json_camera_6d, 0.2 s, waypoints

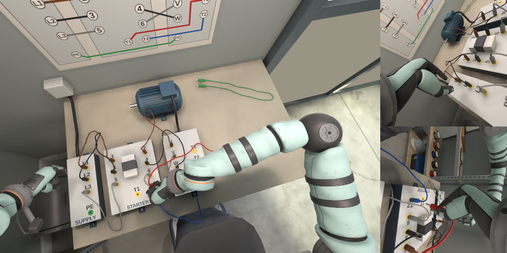R -116 187 574, -51 -5 86, -58 76 -30, 0, tips 15 30 104, 13 49 106, 6 38 52. L -391 160 559, -6 33 94, -23 92 -33, 10, tips 13 -23 104, 13 -55 106, 6 -37 62. Base. Camera 781, 6 -33 -94
{"right": {"position": [-0.116, 0.187, 0.574], "rotation": [0.632, 0.652, 0.418, -0.581, 0.756, -0.302], "gripper": 0.000, "thumb": [0.015, 0.030, 0.104], "index": [0.013, 0.049, 0.106], "middle": [0.006, 0.038, 0.052]}, "left": {"position": [-0.391, 0.160, 0.559], "rotation": [0.972, 0.236, -0.017, -0.228, 0.915, -0.333], "gripper": 0.010, "thumb": [0.013, -0.023, 0.104], "index": [0.013, -0.055, 0.106], "middle": [0.006, -0.037, 0.062]}, "base": [0.000, 0.000, 0.000]}

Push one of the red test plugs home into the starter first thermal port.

{"right": {"position": [-0.183, 0.224, 0.596], "rotation": [0.596, 0.605, 0.528, -0.527, 0.791, -0.312], "gripper": 0.000, "thumb": [0.018, 0.057, 0.091], "index": [0.019, 0.021, 0.090], "middle": [0.006, 0.038, 0.053]}, "left": {"position": [-0.390, 0.160, 0.559], "rotation": [0.970, 0.240, -0.026, -0.235, 0.913, -0.334], "gripper": 0.011, "thumb": [0.013, -0.023, 0.104], "index": [0.013, -0.055, 0.105], "middle": [0.006, -0.037, 0.062]}, "base": [0.000, 0.001, 0.000]}
